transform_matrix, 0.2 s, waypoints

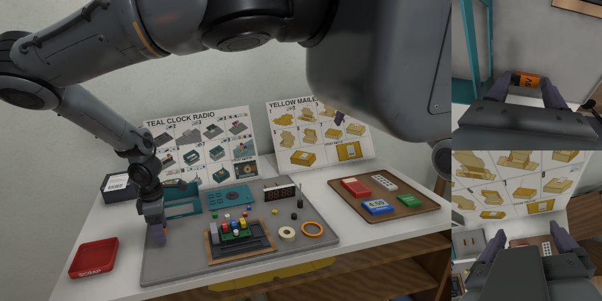R 537 -260 214, 42 0 -91, 0 -100 0, 94. L 363 450 34, 0 0 -100, -100 0 0, 64. Base. Camera -278 320 557, 90 -12 -42, -18 -98 -10
right matrix: 0.906 0.000 0.422 0.537 -0.001 -1.000 0.002 -0.260 0.422 -0.003 -0.906 0.214; gripper: 0.094
left matrix: -0.004 -1.000 -0.002 0.363 -1.000 0.004 0.002 0.450 -0.002 0.002 -1.000 0.034; gripper: 0.064
base: 0.000 0.000 0.000

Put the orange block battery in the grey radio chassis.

right matrix: 0.906 0.000 0.423 0.538 -0.001 -1.000 0.002 -0.260 0.423 -0.003 -0.906 0.214
left matrix: 0.004 -1.000 0.001 0.363 -1.000 -0.004 0.000 0.450 0.000 -0.001 -1.000 0.033; gripper: 0.024
